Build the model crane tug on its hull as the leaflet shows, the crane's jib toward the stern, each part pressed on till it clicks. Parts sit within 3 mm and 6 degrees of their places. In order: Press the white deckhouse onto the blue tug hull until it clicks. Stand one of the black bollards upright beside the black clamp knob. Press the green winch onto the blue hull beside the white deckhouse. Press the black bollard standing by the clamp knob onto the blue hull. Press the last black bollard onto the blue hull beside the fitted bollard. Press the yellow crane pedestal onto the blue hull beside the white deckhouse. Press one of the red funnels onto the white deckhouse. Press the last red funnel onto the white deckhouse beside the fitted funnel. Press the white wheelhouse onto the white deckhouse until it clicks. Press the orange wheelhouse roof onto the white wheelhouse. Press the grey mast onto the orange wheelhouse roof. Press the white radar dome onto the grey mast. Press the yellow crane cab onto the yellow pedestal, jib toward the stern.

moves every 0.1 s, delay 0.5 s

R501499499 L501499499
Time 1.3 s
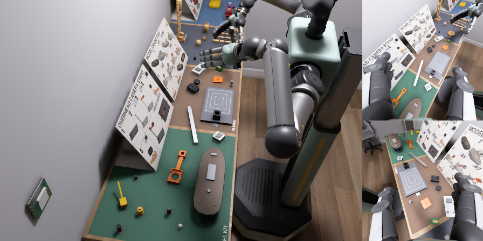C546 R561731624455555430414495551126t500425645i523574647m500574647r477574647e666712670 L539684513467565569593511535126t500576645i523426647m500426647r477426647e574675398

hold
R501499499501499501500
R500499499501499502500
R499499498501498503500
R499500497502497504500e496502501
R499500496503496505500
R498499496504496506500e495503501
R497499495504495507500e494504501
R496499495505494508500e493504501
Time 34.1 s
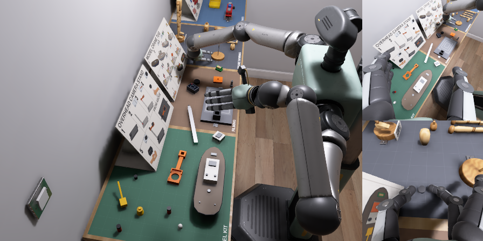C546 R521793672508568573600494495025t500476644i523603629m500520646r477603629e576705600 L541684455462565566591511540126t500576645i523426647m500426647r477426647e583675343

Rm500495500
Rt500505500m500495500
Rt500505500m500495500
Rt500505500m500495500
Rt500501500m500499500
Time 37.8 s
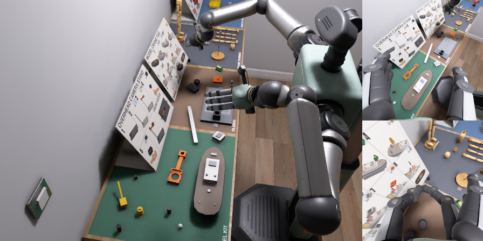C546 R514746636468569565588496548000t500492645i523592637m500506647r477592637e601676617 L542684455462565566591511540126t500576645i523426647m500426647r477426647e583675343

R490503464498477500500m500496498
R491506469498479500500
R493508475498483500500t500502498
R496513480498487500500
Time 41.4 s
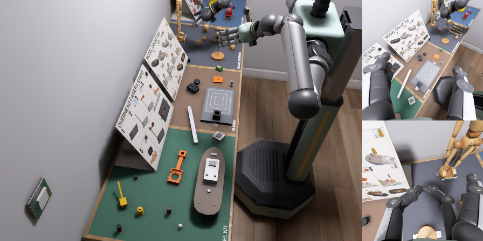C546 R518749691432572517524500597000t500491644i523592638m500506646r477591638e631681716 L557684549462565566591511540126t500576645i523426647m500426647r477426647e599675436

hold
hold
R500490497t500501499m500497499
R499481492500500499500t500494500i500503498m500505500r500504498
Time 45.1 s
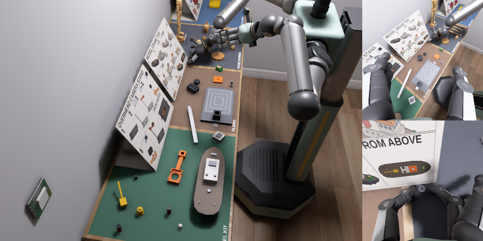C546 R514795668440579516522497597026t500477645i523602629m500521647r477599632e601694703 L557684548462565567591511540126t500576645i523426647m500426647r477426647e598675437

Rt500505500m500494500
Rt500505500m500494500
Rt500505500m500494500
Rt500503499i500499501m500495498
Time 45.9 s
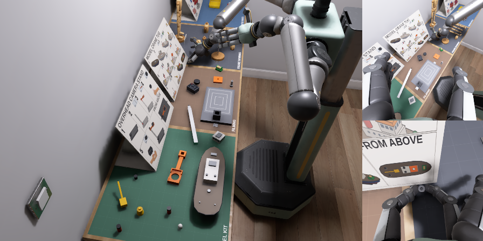C546 R514794667440579516522497597010t500483646i523602629m500511648r477599632e601694703 L557684548462565567591511540126t500576645i523426647m500426647r477426647e598675437

Ri500494505m500490496r500496503
Ri500493505
R501499500
R501494499499502499500
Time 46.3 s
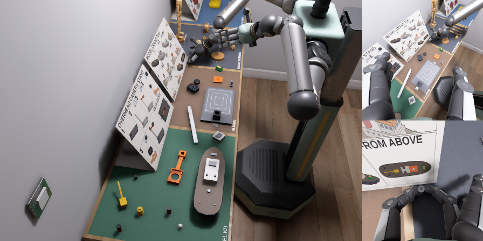C546 R514795667440579516522497597008t500483645i523597634m500510646r477594636e601694703 L557684548462565567591511540126t500576645i523426647m500426647r477426647e598675437

R501487496499503497500i500496503m500489496r500497502
R501484492497507493500t500506498i500495503m500491496
R501485488494511488500t500504499i500498501m500493498r500501499
R502488484492515485500t500505499i500503498m500492497
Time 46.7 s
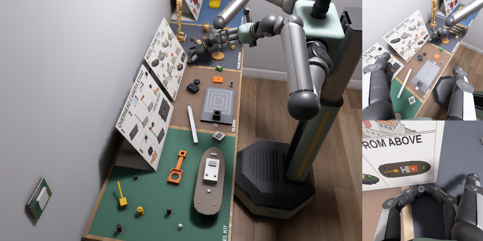C546 R514794668441579517523496597008t500484645i523590639m500510647r477592638e601694703 L557684548462565567591511540126t500576645i523426647m500426647r477426647e598675437

R502490481491517482500t500506498i500503498
R503492479488518481500i500500499m500490496r500499501
R503494479486519481500t500507497i500499500m500489495r500497502
R504496479484520482500t500505498i500498501m500492497r500498501e478500474 Le499500500
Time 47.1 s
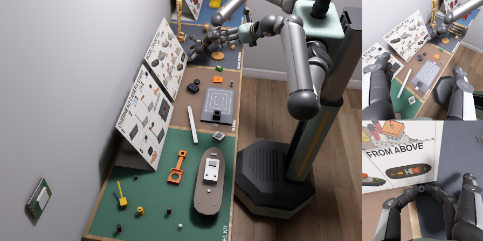C546 R514789665451585518532498595008t500484645i523585642m500510647r477589640e596691699 L557684548462565566591511540126t500576645i523426647m500426647r477426647e598675437

R504498479483519483500t500504499i500498501r500502499e482498477
R503499479482519484500t500505499i500499501r500502499e484502480
R504500480481519486500t500506498m500491496r500499500e490505486
R504501482481517488500i500499501m500490496r500500499e494507491
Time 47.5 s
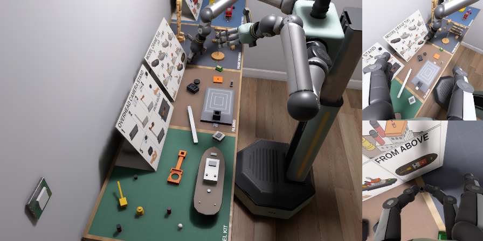C546 R516786656481597512556501583008t500484645i523587641m500510647r477590639e585690688 L557684548462565566591511540126t500576645i523426647m500426647r477426647e598675437

R504502484482516491500t500507497i500498501m500489495r500499500e498510498
R505505486484514493500i500497501r500495503
R504505487484512494500i500497501r500493504
R504505490487510496500t500506498i500497502m500490496r500493504
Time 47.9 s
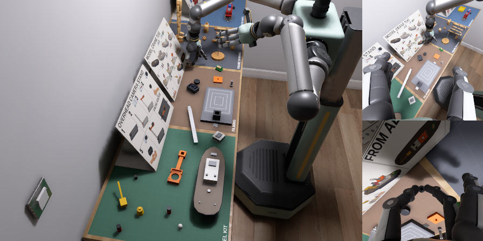C546 R518786646505599488579503562009t500484645i523586641m500511647r477590639e579690681 L557684548462565567591511540126t500576645i523426647m500426647r477426647e598675437

R504507492489509497500t500504499i500499500m500493498r500497501
R503509494493505498500i500503498m500494498r500502499
R502510496497502499500i500506497r500505497
R501506497i500507496m500493497r500506497
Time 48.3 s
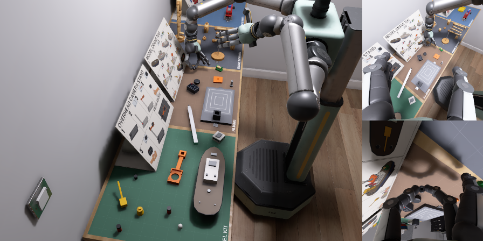C546 R519788639512592462591506542008t500484645i523583643m500510647r477586641e580696681 L557684548462565567591511540126t500576645i523426647m500426647r477426647e598675437

hold
R502499500500500501500i500503498r500504498
R502499501
hold
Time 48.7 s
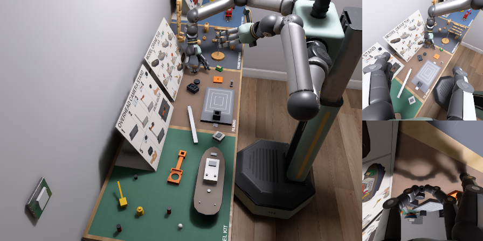C546 R520792636511587451594506533009t500484645i523585642m500511647r477585642e581701683 L557684548462565567591511540126t500576645i523426647m500426647r477426647e598675437

hold
hold
R501500500r500501499
R501502499
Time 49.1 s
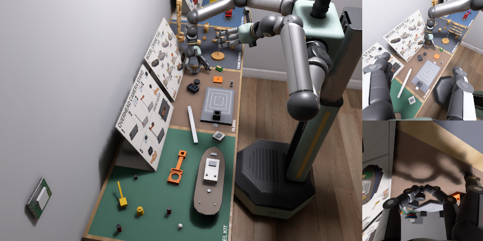C546 R520792636511587451594507533009t500484645i523590639m500511647r477590639e582701683 L557684548462565567591511540126t500576645i523426647m500426647r477426647e598675437

R502503499
R502503500
R501499500t500506498i500498501m500491497r500498501
Ri500496502r500496502
R501499501i500496503r500496502
Ri500496502m500491496r500497502
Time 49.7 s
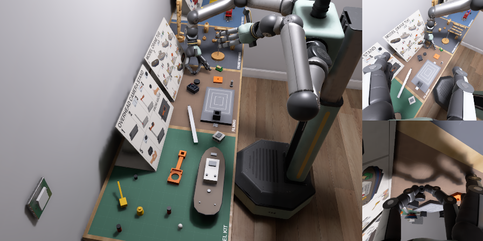C546 R520793635511587451594507533009t500484645i523591638m500511647r477591638e582702683 L557684548462565567591511540126t500576645i523426647m500426647r477426647e598675437

hold
hold
R501500500t500503499i500498501m500495498
R501500500499500500500t500501500i500499501m500499500
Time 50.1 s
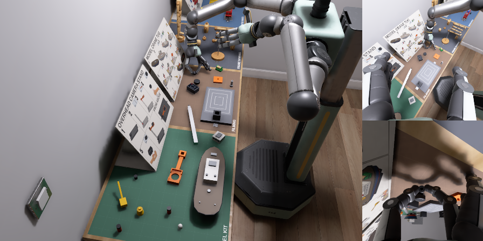C546 R520793635511587452594506533009t500484645i523590638m500511647r477588639e581702682 L557684548462565567591511540126t500576645i523426647m500426647r477426647e598675437

Rt500499500m500501500r500501499
Ri500499501
Rt500499500i500500501m500501500
Rt500498500i500500501
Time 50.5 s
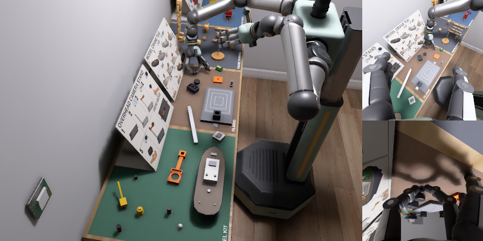C546 R520793635511587452594506533009t500484645i523589639m500511647r477587641e582702682 L557684548462565567591511540126t500576645i523426647m500426647r477426647e598675437

Rt500495500i500499500m500504500
Rt500493499i500502498m500509499r500507496
Rt500491499i500511491m500511499r500510494
Ri500510492r500512492
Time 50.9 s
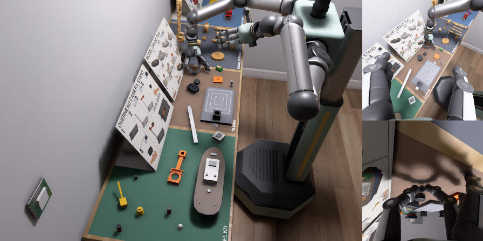C546 R520793635512586451594506533011t500483645i523589639m500512648r477587640e581702682 L557684548462565567591511540126t500576645i523426647m500426647r477426647e598675437

Rt500497500i500512491r500508493
Ri500506496r500505496
Rr500503497
Rr500504496
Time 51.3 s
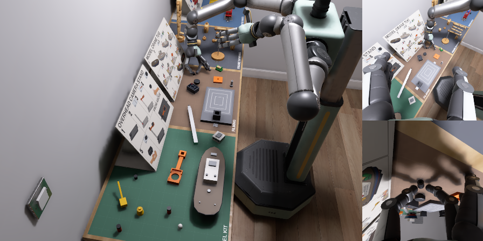C546 R520793635512586451594506533021t500478645i523591638m500517647r477591638e581702682 L557684548462565567591511540126t500576645i523426647m500426647r477426647e598675437

Ri500499501
hold
R502497500
R502493500
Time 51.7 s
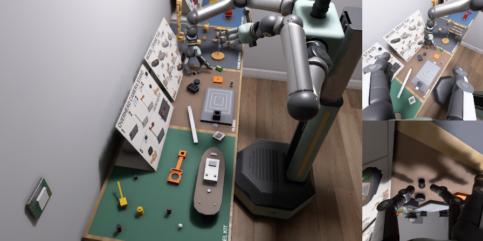C546 R520793635511586451594506533032t500474645i523603628m500524647r477599632e582702682 L557684548462565567591511540126t500576645i523426647m500426647r477426647e598675437

R501486501
R501478500
R501477500
R501486500
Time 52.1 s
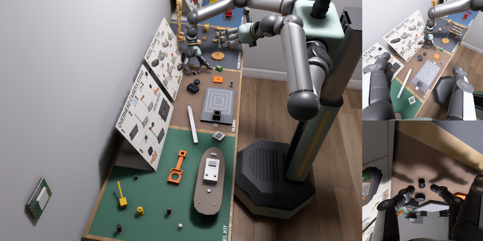C546 R520793635511586451594506533032t500474645i523602630m500524647r477599632e582702683 L557684548462565567591511540126t500576645i523426647m500426647r477426647e598675437

hold
hold
hold
hold
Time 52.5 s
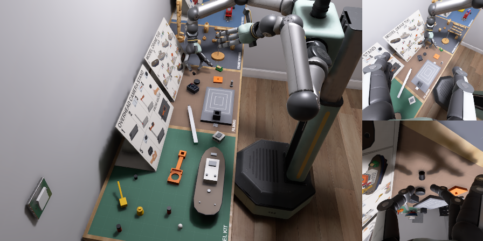C546 R520785636511586451594507533032t500474645i523602629m500524647r477599632e583698685 L557684548462565567591511540126t500576645i523426647m500426647r477426647e598675437

R502498499506501502500t500499500m500501500
R502498498513501503500t500497500m500503500
R502497497519502504500
R502498496523502505500t500498500
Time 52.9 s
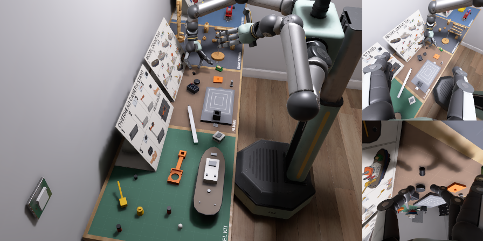C546 R520784635511586451594506533032t500474645i523602629m500524647r477599632e583697685 L557684548462565567591511540126t500576645i523426647m500426647r477426647e598675437

R502498495526502506500e485481483
R502499494528502506500e479470469
R502500495528502506500e476470459 Le499500501
R502501495528501506500e475474449
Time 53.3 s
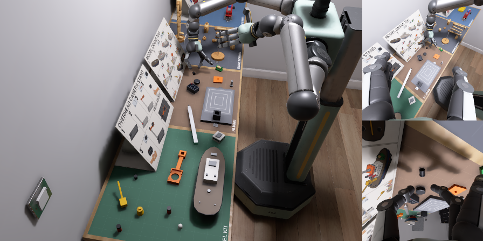C546 R520784635506595470595504532037t500472645i523602629m500526647r477599632e582695685 L557684548462565567591511540126t500576645i523426647m500426647r477426647e598675437

R502502497525501505500e478487449
R501500497522501504500e481492448
R503503498519501503500e485496450
R502503499517500504500
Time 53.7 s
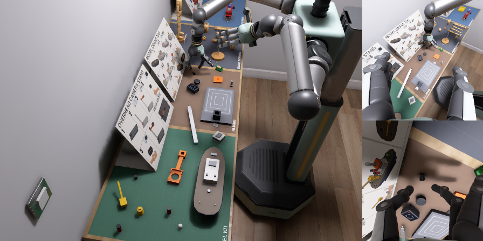C546 R520784634496600506595502531037t500471645i523602629m500527647r477599632e575683673 L557684548462565566591511540126t500576645i523426647m500426647r477426647e599674436

R502504499513500503500e492506464
R502506499508500501500e495506474
R501503500504500501500e498502486
hold
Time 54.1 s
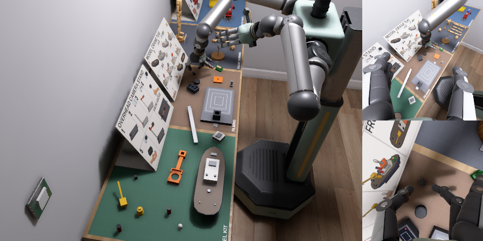C546 R521785634490592539595498530037t500471645i523602629m500527647r477599632e567678652 L557684548463565567591511540126t500576645i523426647m500426647r477426647e598675437

hold
hold
hold
hold
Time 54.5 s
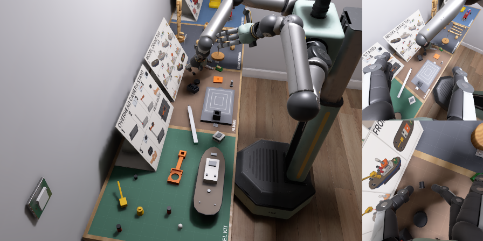C546 R520786633487585551596497529037t500471645i523602629m500527647r477599632e565680641 L557684548462564567591511540126t500576645i523426647m500426647r477426647e598674437

R501500501
hold
hold
hold
R501504503t500504500m500496500
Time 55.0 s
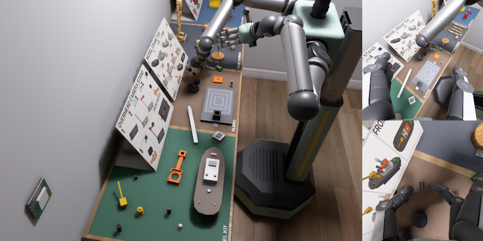C546 R520786633487585551596497529037t500471645i523602629m500527647r477599632e565680641 L557684548462565567591511540126t500576645i523426647m500426647r477426647e598675437

R500510504t500502499m500496499r500504497
R499515504t500506499i500498502m500491498r500501499
R500516502500500500500t500502500i500500499m500498500r500503497
R501512501t500501500m500498500
R501508501t500504499i500499501m500494499r500499501
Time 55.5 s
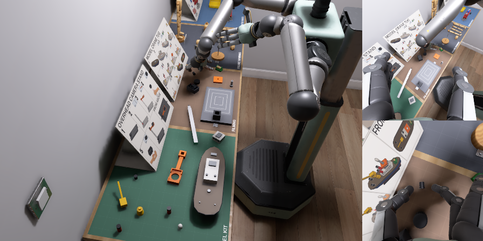C546 R520787634487585551596497529037t500472645i523602629m500526647r477599632e565680641 L557684548462565567591511540126t500576645i523426647m500426647r477426647e598675437

R501503501500500500500t500499500i500503498m500500501r500501499
Rt500503500i500502498m500496499r500499501
Rt500500501i500503497m500504501r500502498
Ri500503497
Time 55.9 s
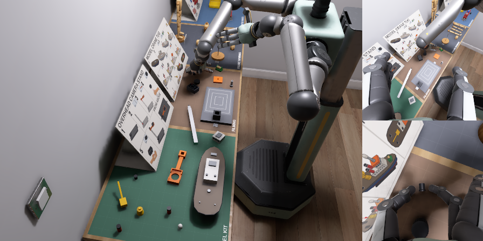C546 R520794635487585552596497529028t500475645i523600632m500521646r477601630e565685640 L557684548462565567591511540126t500576645i523426647m500426647r477426647e598675437

Rm500500501
R502501500t500503500m500496500
Rt500504500m500495500
Ri500503497m500495500
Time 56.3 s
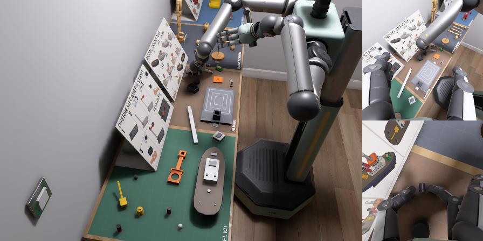C546 R520794635487585552596497529024t500476644i523599632m500518646r477601630e565686640 L557684548462564567591511540126t500576645i523426647m500426647r477426647e598675437

Rt500504500m500495500
Rt500504500m500495500
Rt500505500m500495500
Rm500495500
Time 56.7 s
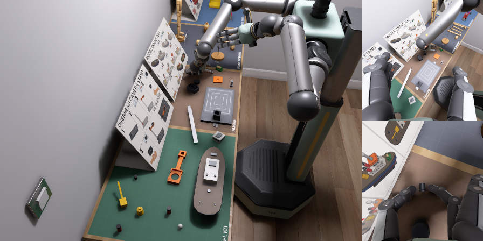C546 R520794635487584552596497529022t500477645i523599632m500518646r477603629e565686640 L557684548462565567591511540126t500576645i523426647m500426647r477426647e598675437

Rt500505500m500495500
Rt500505500m500495500
Rt500503499m500496498r500499501
R503502501t500506497i500501499m500491495r500495504
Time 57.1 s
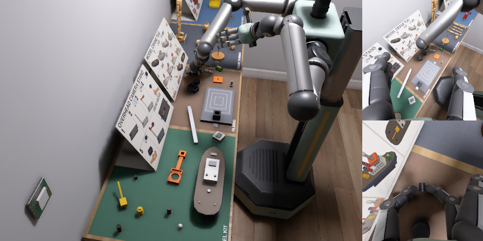C546 R519794634487584552596497529015t500480645i523599633m500512647r477603629e565686639 L557684548462565567591511540126t500576645i523426647m500426647r477426647e598675437

Rt500507497i500496503m500491495r500494505
Rt500508497i500494505m500491496r500494505
Ri500494504r500494505
Ri500497502r500494505
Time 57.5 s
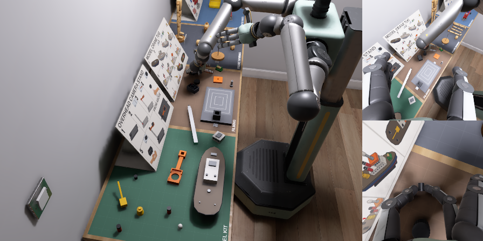C546 R519794634486584552596497529011t500481646i523599633m500510647r477603629e565686639 L557684548462564567591511540126t500576645i523426647m500426647r477426647e598675437

R503500501499500499500i500498502r500493505
R503496502497500498500i500495503m500492497r500493504
R503491503493500497500t500507498i500496502r500493504
R503489504487500496500i500499501r500493504
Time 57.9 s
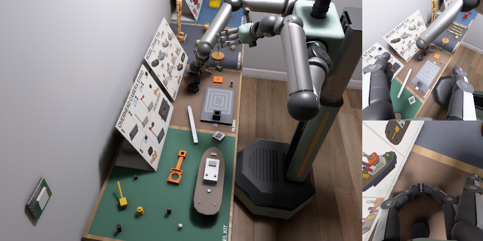C546 R520794634487584552596497529009t500482645i523592638m500508646r477596634e565686639 L557684548462565567591511540126t500576645i523426647m500426647r477426647e598675437

R504490505481501495500t500503499r500493504
R504491507476501494500t500503500i500506496m500496499r500493503
R504494508473500493500t500497502i500517487m500504503r500518487
R503496506482500496500t500501502m500502503r500521486
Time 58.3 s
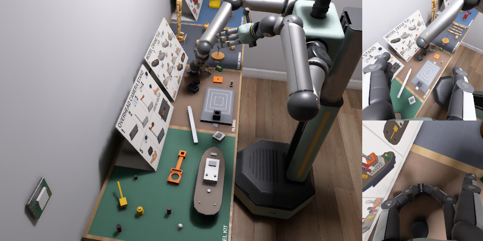C546 R520792635489587548595496530002t500485644i523585642m500505645r477588640e565683643 L557684548463565567591511540126t500576645i523426647m500426647r477426647e598675437

Rt500502501
Rt500504501
R501499499m500504500
R501499499502500502500t500498500i500504497m500508500
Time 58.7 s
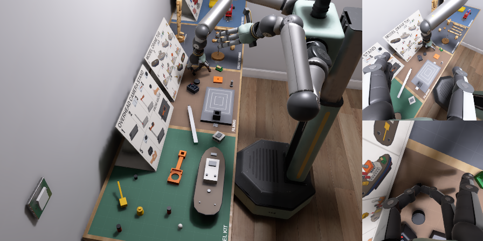C546 R522790636498599516595497530000t500487644i523588640m500503644r477584642e572680665 L557684548462564567591511540126t500576645i523426647m500426647r477426647e598675437

R500499498506499504500t500494500m500511500
R499499496508498504500t500490500i500502498m500512500
R499499495508499504500t500488500m500512500
R500499495508499505500
